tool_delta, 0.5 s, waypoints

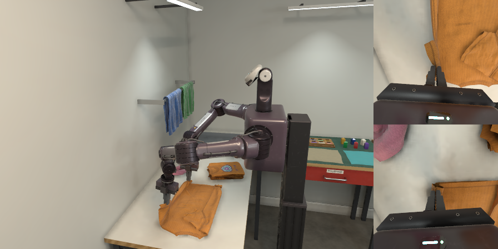R -19 863 1549, -10 99 3, 96 10 -26, 2. L -135 821 1233, -9 100 2, 90 9 -42, 4. Base. Camera 1713, -1 31 95, 100 4 0

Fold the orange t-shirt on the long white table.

R500530487515500500499 L509558472515499478499
